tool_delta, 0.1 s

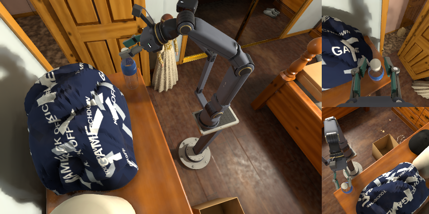R -119 411 470, -85 51 10, 12 0 99, 48. Camera 1920, 1 87 49, 100 -1 0

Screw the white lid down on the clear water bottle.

R501500496505501497500
